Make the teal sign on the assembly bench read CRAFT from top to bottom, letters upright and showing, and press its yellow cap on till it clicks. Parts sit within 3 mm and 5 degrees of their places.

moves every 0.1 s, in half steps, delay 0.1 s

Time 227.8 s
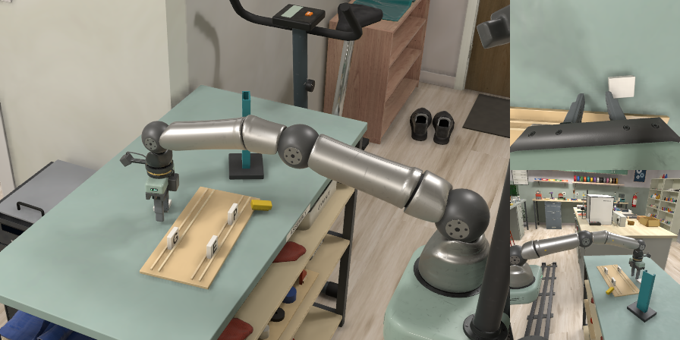C532 R444791659499600502515499599037e528719626

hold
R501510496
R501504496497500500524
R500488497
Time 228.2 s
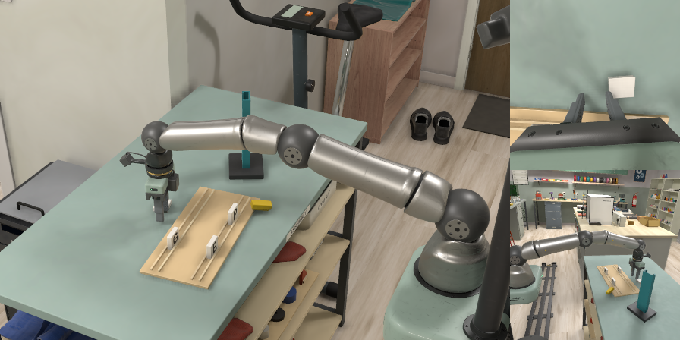C532 R444791658500600501515499599042e528719626

R499474504
R495468519499500507500
R491476534502498514500
R487484548502498520500
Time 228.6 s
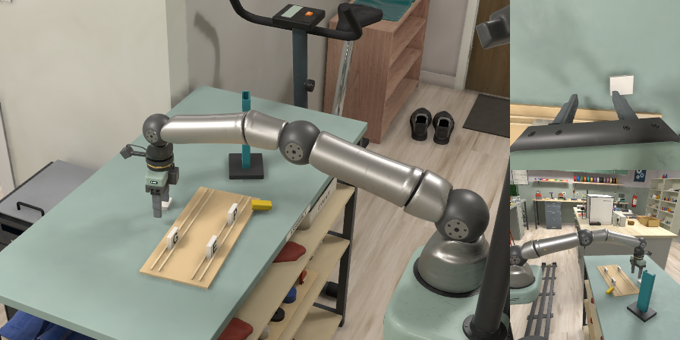C532 R444786661496600501515500599061e529717627

R485492554502498520500
R487496541503498515500
R494500523502498510500
R498500509
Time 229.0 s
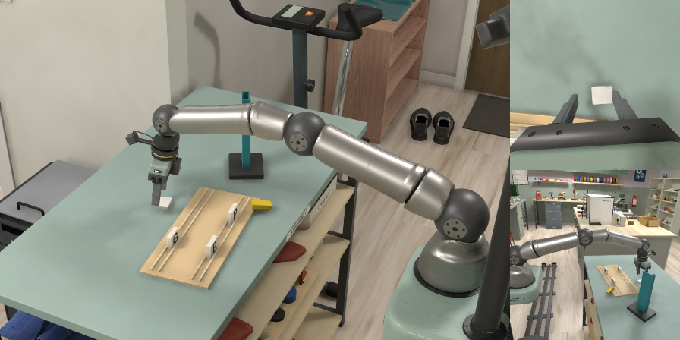C532 R441784671483599503513500599061e532714632

hold
hold
R500500500
hold
R500504503500502500500
